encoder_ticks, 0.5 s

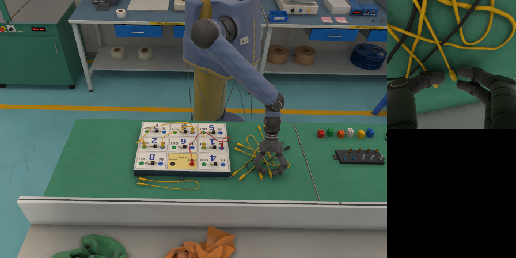R joints -44 131 15 108 -46 -8 106, 775 -598 13, 33 -27 -90, 84 52 15, 23, tips 0 -25 158, 15 21 160, -15 21 160. Torso joints 554. Base. Camera 1166 -1551 1194, -50 53 -68, 71 70 2
1551,3542,2224,3275,1527,1952,3258,23,0,-25,158,15,21,160,-15,21,160,554,0,0,2048

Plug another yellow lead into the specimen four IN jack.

1582,3541,2223,3280,1508,1970,3255,23,0,-23,158,15,22,160,-15,21,160,554,0,0,2048
